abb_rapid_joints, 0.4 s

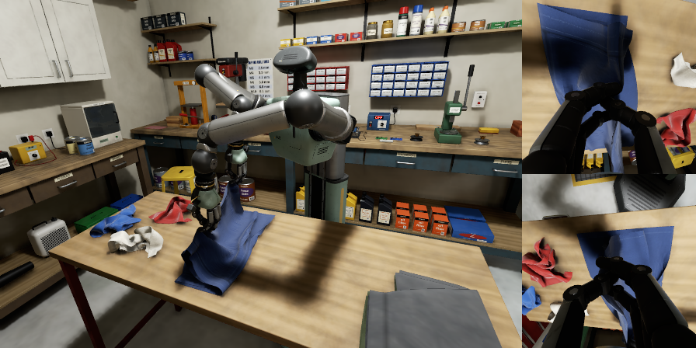R joints 127 12 -108 125 -69 23 79, 381 -40 1016, 6 -11 -99, -54 83 -13, 0, tips 0 5 138, 23 -8 140, 0 15 149, -23 -7 141. L joints 115 29 -120 92 -64 20 -82, 601 156 976, 7 -11 -99, 56 -82 13, 0, tips 0 -3 139, 23 6 141, 0 -16 148, -23 5 141. Torso joints 716. Base. Camera 850 921 1463, -49 -79 -37, -84 55 -5
T_ROB_R: MoveAbsJ [126.9,11.5,-107.7,125.4,-68.8,22.8,78.5], vmax, fine, tool0;
T_ROB_R: g_MoveTo 0.0;
T_ROB_R: Set_thumb [0.0,5.1,138.4];
T_ROB_R: Set_index [23.0,-8.2,139.7];
T_ROB_R: Set_middle [0.0,14.8,149.4];
T_ROB_R: Set_ring [-23.0,-7.1,140.8];
T_ROB_L: MoveAbsJ [114.9,28.7,-120.0,91.6,-63.9,20.1,-82.2], vmax, fine, tool0;
T_ROB_L: g_MoveTo 0.0;
T_ROB_L: Set_thumb [0.0,-2.6,139.5];
T_ROB_L: Set_index [23.0,5.8,140.9];
T_ROB_L: Set_middle [0.0,-16.4,148.4];
T_ROB_L: Set_ring [-23.0,4.8,140.7];
Set_torso [716.3];
Set_base [0.0,0.0,0.0];

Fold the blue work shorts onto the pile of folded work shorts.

T_ROB_R: MoveAbsJ [128.8,10.0,-101.7,123.6,-68.6,28.9,81.4], vmax, fine, tool0;
T_ROB_R: Set_thumb [0.0,17.3,130.0];
T_ROB_R: Set_index [23.0,-8.2,139.6];
T_ROB_R: Set_middle [0.0,-10.3,138.3];
T_ROB_R: Set_ring [-23.0,-8.1,139.7];
T_ROB_L: MoveAbsJ [118.6,29.8,-121.1,93.2,-68.2,22.9,-85.1], vmax, fine, tool0;
T_ROB_L: Set_thumb [0.0,-15.9,130.5];
T_ROB_L: Set_index [23.0,6.3,140.2];
T_ROB_L: Set_middle [0.0,6.8,139.3];
T_ROB_L: Set_ring [-23.0,5.4,140.3];
Set_torso [717.2];
Set_base [0.0,0.1,0.0];
